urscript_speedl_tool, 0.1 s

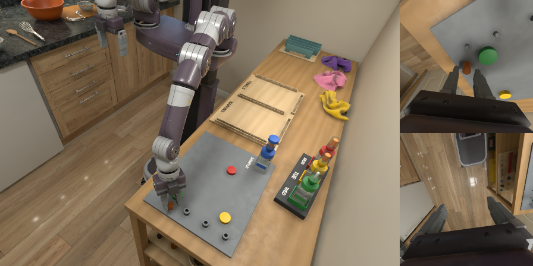R -293 445 898, 0 100 0, 85 0 -52, 94. L -20 735 409, 11 96 -25, 92 0 40, 35. Base. Camera 1641, 7 69 72, 99 -10 0

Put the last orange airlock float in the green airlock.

speedl(in_tool([0.000, 0.000, 0.000, 0.00, 0.00, 0.00]), a=5) # right
rq_move(0) # right
speedl(in_tool([0.000, 0.000, 0.000, 0.00, 0.00, 0.00]), a=5) # left
rq_move(217) # left
set_base([0.000, 0.000, 0.00])
